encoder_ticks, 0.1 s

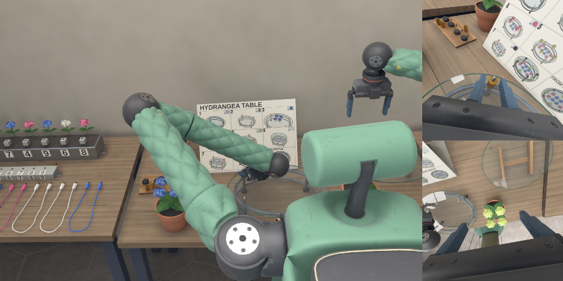R joints 112 53 -90 119 -70 99 -113, 632 -216 381, 0 0 -100, 0 -100 0, 110. L joints 110 35 -129 132 48 -98 141, 660 207 118, 61 51 -62, 64 -77 0, 30. Torso joints 585. Camera -555 257 1168, 80 5 -59, 1 -100 -7
3318,2654,1027,3402,1247,3173,765,110,3300,2449,581,3552,2594,928,3650,30,585

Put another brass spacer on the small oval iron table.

3319,2654,1028,3402,1248,3174,766,110,3337,2465,594,3563,2621,931,3620,30,585
